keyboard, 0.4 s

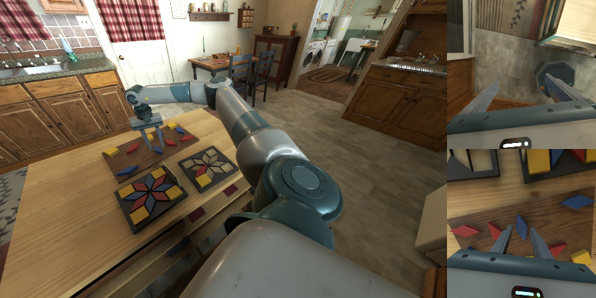R -346 492 592, 0 100 -1, -91 0 -41, 49. L -504 282 -290, 0 100 0, 52 0 85, 128. Base. Head -59 41. Camera 541, 0 66 75, 100 0 0

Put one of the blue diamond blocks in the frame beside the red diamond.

R> f7
